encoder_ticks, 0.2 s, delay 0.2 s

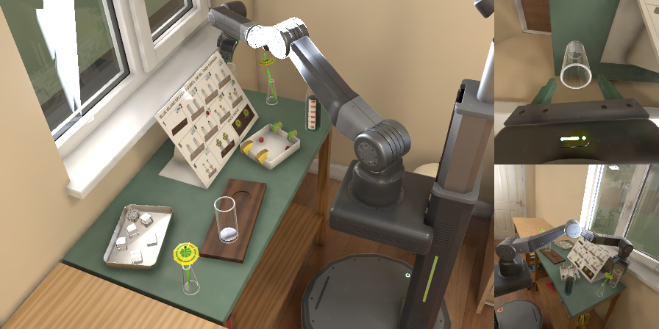R joints 27 72 19 8 80 -38, 746 -393 149, 20 4 -98, -18 98 1, 81. Torso joints 469. Base. Camera -104 1158 1220, 34 -66 -67, -91 -41 -6
2357,2863,2264,2134,2959,1616,81,469,0,0,2048

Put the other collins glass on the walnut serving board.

2357,2882,2285,2135,2919,1611,81,469,0,0,2048
